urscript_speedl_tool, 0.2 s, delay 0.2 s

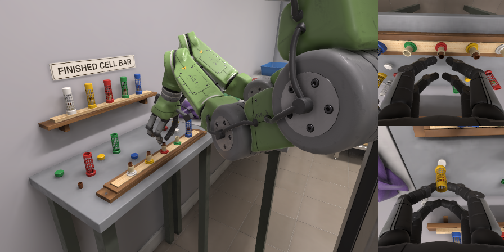R -73 272 890, -29 94 19, -55 0 -84, 15, tips 18 -14 145, 18 17 146, -18 5 141, -18 -4 141. L -100 312 677, -29 94 19, -55 0 -83, 16, tips 19 17 146, 18 -16 146, -18 -11 144, -18 10 145. Base. Camera 1191, 0 38 92, 100 1 0

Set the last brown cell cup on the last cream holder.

speedl(in_tool([0.047, 0.187, -0.062, 0.00, 0.00, 0.00]), a=5) # right
rq_move(254) # right
set_thumb([0.000, 0.000, 0.000]) # right
set_index([0.000, 0.000, 0.000]) # right
set_middle([0.000, 0.000, 0.000]) # right
set_ring([0.000, 0.000, 0.000]) # right
speedl(in_tool([-0.057, 0.184, -0.009, 0.23, -0.02, 0.64]), a=5) # left
rq_move(215) # left
set_thumb([0.000, 0.000, 0.000]) # left
set_index([0.000, -0.001, 0.005]) # left
set_middle([0.000, -0.005, 0.003]) # left
set_ring([0.000, 0.000, 0.000]) # left
set_base([0.000, 0.000, 0.00])
